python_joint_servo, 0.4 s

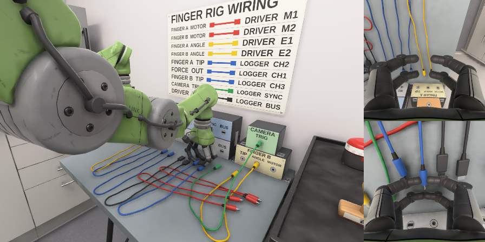R joints -14 23 30 42 141 117 71, 595 -69 -3, 0 0 -100, 11 99 0, 6, tips 18 -11 129, 18 11 129, -18 6 130, -18 -6 130. L joints 3 -25 90 49 118 151 25, 473 217 132, 0 0 -100, 0 100 0, 20, tips 18 18 131, 18 -18 131, -18 -18 131, -18 18 131. Torso joints 718. Base. Camera 86 -402 370, 73 61 -32, 65 -76 1
right.servo_j([-0.246, 0.399, 0.528, 0.736, 2.456, 2.041, 1.242])
right.gripper.move(0.006)
right.move_thumb(0.018, -0.011, 0.129)
right.move_index(0.018, 0.011, 0.129)
right.move_middle(-0.018, 0.006, 0.130)
right.move_ring(-0.018, -0.006, 0.130)
left.servo_j([0.051, -0.436, 1.567, 0.860, 2.059, 2.628, 0.434])
left.gripper.move(0.020)
left.move_thumb(0.018, 0.018, 0.131)
left.move_index(0.018, -0.018, 0.131)
left.move_middle(-0.018, -0.018, 0.131)
left.move_ring(-0.018, 0.018, 0.131)
torso.move(0.718)
base.move(0.000, 0.000, 0.000)

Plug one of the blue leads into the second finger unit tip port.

right.servo_j([-0.244, 0.474, 0.486, 0.684, 2.469, 2.016, 1.227])
right.gripper.move(0.000)
right.move_thumb(0.019, 0.006, 0.118)
right.move_index(0.018, -0.014, 0.111)
right.move_middle(-0.018, -0.018, 0.110)
right.move_ring(-0.018, 0.018, 0.110)
left.servo_j([0.051, -0.434, 1.565, 0.859, 2.059, 2.628, 0.435])
left.gripper.move(0.021)
